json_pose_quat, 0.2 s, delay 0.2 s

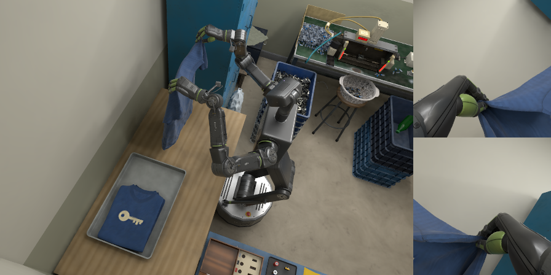R 568 -183 1499, 73 13 -67, 67 11 74, 0, tips 15 40 126, 23 52 126, 3 47 125, -12 47 121, -28 49 109. L 567 182 1506, 74 -13 -66, -65 11 -75, 0, tips 13 -43 124, 22 -50 126, 3 -52 125, -12 -47 122, -28 -48 109. Base. Camera 238 1013 2490, 9 -53 -84, -95 -30 9
{"right": {"position": [0.568, -0.183, 1.499], "rotation": [0.259, 0.592, 0.698, 0.309], "gripper": 0.000, "thumb": [0.015, 0.040, 0.126], "index": [0.023, 0.052, 0.126], "middle": [0.003, 0.047, 0.125], "ring": [-0.012, 0.047, 0.121], "little": [-0.028, 0.049, 0.109]}, "left": {"position": [0.567, 0.182, 1.506], "rotation": [0.263, -0.587, 0.698, -0.314], "gripper": 0.000, "thumb": [0.013, -0.043, 0.124], "index": [0.022, -0.050, 0.126], "middle": [0.003, -0.052, 0.125], "ring": [-0.012, -0.047, 0.122], "little": [-0.028, -0.048, 0.109]}, "base": [0.000, 0.000, 0.000]}

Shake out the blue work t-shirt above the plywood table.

{"right": {"position": [0.569, -0.184, 1.499], "rotation": [0.261, 0.593, 0.697, 0.307], "thumb": [0.020, 0.077, 0.106], "index": [0.018, 0.029, 0.116], "middle": [0.005, 0.038, 0.121]}, "left": {"position": [0.566, 0.183, 1.505], "rotation": [0.262, -0.586, 0.700, -0.313], "thumb": [0.020, -0.077, 0.107], "index": [0.018, -0.029, 0.116], "middle": [0.005, -0.041, 0.120]}}
